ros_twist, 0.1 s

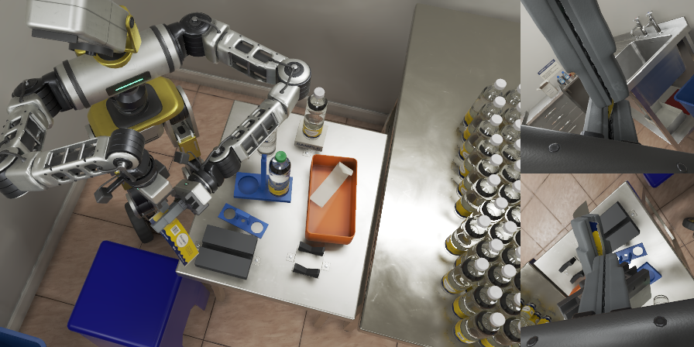R 479 -59 384, 20 7 -98, -92 -33 -21, 0. L 508 -85 359, 34 -94 0, -60 -22 -77, 2. Base. Camera 932 -62 1393, -38 20 -90, 47 88 0

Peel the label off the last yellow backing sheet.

right_twist: {linear: {x: 0.000, y: 0.000, z: 0.000}, angular: {x: 0.00, y: 0.00, z: 0.00}}
right_gripper: {position: 0.000}
left_twist: {linear: {x: 0.000, y: 0.000, z: 0.000}, angular: {x: 0.00, y: 0.00, z: 0.00}}
left_gripper: {position: 0.000}
cmd_vel: {linear: {x: 0.000, y: 0.000}, angular: {z: 0.00}}
